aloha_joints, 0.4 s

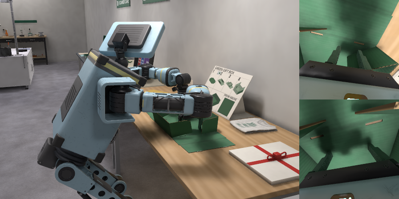R joints 119 28 -94 103 88 -77 -16, 492 -69 816, 0 14 -99, -100 0 0, 110. L joints 120 29 -91 95 89 -88 -23, 531 115 843, 0 0 -100, 100 1 0, 50. Torso joints 337. Base. Camera -182 -1409 1404, 30 91 -27, 95 -32 -1
[2.097, 0.498, -1.586, 1.656, 1.547, -1.543, -0.404, 0.46, 2.074, 0.496, -1.648, 1.789, 1.542, -1.346, -0.278, 1.00, 0.337, 0.000, 0.000, 0.000]

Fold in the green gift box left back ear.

[2.092, 0.432, -1.579, 1.575, 1.546, -1.546, -0.420, 0.46, 2.053, 0.495, -1.664, 1.786, 1.516, -1.321, -0.277, 1.00, 0.337, 0.000, 0.000, 0.000]
